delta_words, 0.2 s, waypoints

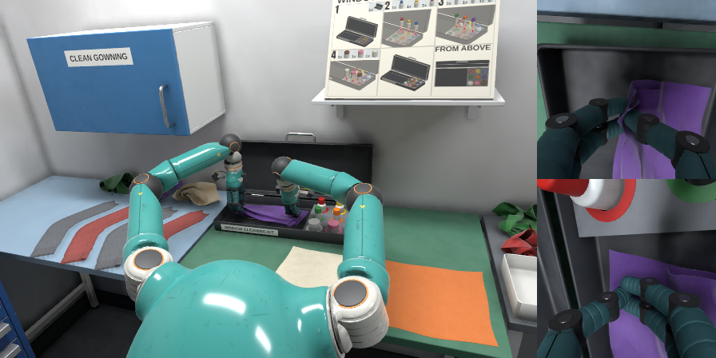R 41 676 1200, 15 88 44, -30 47 -83, 0, tips 0 -4 144, 12 3 146, -12 2 146. L -156 646 1189, 1 100 0, 34 0 94, 0, tips 0 5 143, 12 -6 145, -12 -7 145. Base. Camera 698, -3 42 91, 100 8 0

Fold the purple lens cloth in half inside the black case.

R right 0t500507497i500495498m500494497 L left 2 down 11 near 2 tipaway 1t500486492i500512495m500513494 B500500500
